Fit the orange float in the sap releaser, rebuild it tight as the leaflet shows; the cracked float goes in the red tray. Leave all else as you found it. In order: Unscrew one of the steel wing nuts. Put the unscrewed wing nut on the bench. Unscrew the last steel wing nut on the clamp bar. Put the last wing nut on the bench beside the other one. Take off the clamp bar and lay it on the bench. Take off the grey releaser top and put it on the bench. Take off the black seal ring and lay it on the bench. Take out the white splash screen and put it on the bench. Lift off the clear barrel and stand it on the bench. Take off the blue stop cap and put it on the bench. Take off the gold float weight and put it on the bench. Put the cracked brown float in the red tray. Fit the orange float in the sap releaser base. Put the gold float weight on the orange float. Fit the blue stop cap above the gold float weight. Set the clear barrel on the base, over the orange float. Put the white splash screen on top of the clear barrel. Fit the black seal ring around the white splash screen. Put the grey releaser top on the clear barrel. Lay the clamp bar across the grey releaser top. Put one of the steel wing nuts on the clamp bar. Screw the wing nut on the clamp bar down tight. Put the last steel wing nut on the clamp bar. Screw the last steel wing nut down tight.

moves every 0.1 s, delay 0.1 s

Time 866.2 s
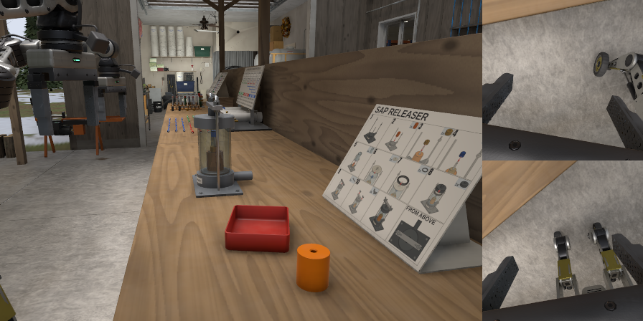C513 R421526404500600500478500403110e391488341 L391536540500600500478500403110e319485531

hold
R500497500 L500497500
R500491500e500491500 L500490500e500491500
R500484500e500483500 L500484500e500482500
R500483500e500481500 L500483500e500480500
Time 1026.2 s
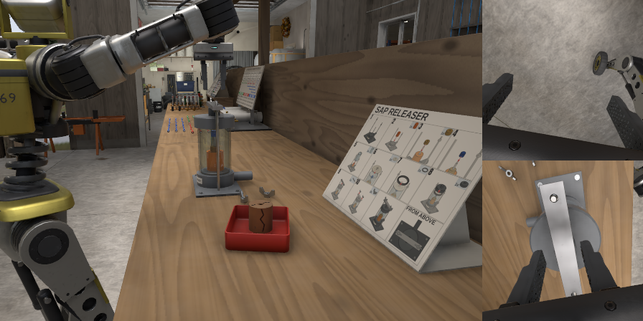C513 R477513512501600501403501476033e484473441 L299529594500600500570500429110e267478529

R517512453499496501500e505515454
R521519457499496501500e503518457
R525527463499496500500
R528533468500496500500
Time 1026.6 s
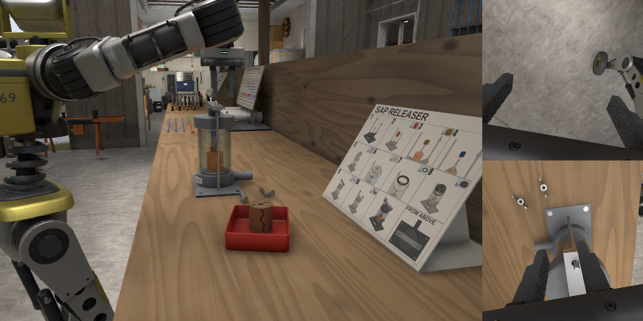C513 R486521493500600500404500470033e485480422 L299529594500600500570500429110e267478529

R526537473500496500500
R523540477499497500500
R518544483499498500500
R513548489500498500500
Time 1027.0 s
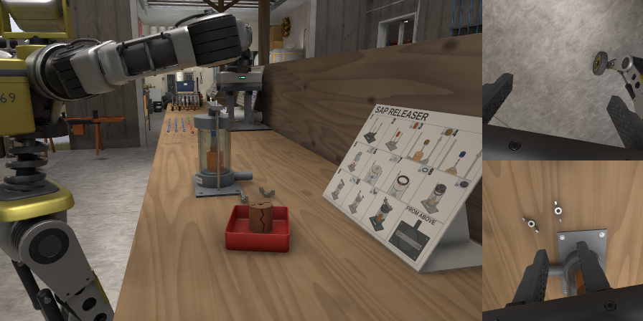C513 R496538483500600500406500466033e485490412 L299529594500600500570500429110e267478529

R507551493
R503553497e500511497
R501554499
R500550501
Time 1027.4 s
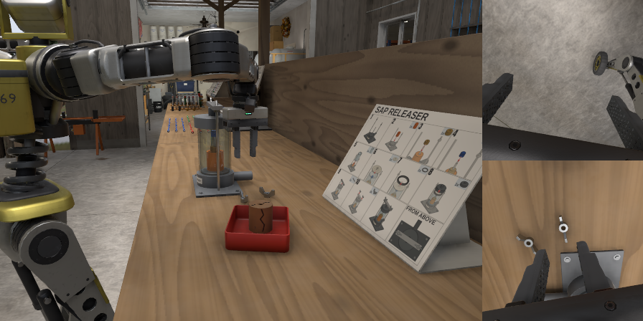C513 R498562481500600500406500465033e485496411 L299529594500600500570500429110e267478529

R500539500
R500526500
R500512500
R500504500
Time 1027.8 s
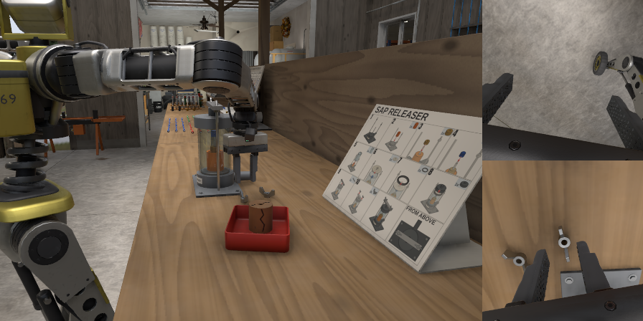C513 R498574481500600500406500465033e486499413 L299529594500600500570500429110e267478529

hold
hold
R500505497
R501512494500501500500
